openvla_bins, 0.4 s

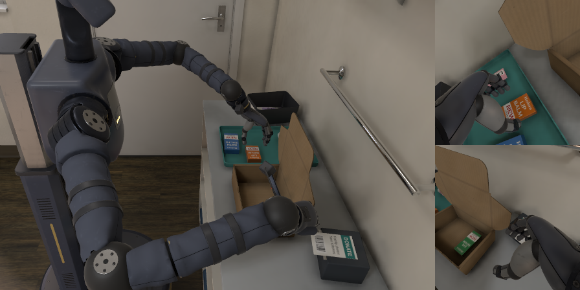R 168 182 864, -22 41 89, 94 -15 30, 68, tips 15 6 124, 21 88 125, 4 88 125, -12 89 122, -27 91 109. L 140 -12 1309, -6 86 50, -100 -2 -9, 62, tips 15 -8 125, 21 -85 126, 4 -86 125, -13 -86 121, -28 -88 109. Base. Camera 1611, 6 -80 -59

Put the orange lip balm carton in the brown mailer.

128 128 128 128 128 128 181 128 128 128 128 128 128 128 128 128 128 128 128 128 128 128 126 143 140 128 127 127 165 128 128 128 128 128 128 128 128 128 128 128 128 128 128 128 128 128 128
